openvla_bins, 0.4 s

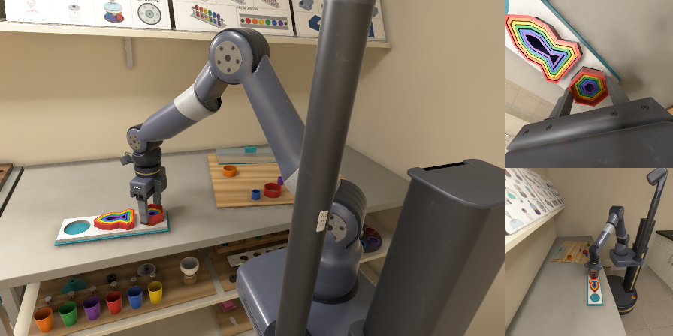R -286 123 884, -8 90 44, 21 -41 89, 61. Base. Camera 558, 7 -90 -44

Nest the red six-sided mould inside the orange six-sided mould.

127 134 131 128 128 128 139 128 128 128
